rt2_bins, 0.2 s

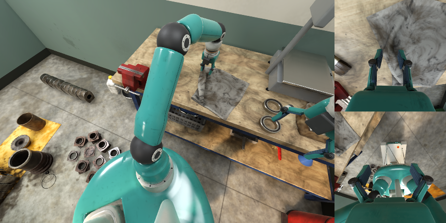R 435 55 263, 0 0 -100, 0 -100 0, 96. L 509 530 68, 16 10 -98, 54 -84 0, 40. Camera 85 63 595, 18 47 -86, 93 -36 0

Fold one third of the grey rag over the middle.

0 128 128 128 128 128 128 0 145 159 128 132 122 131 149
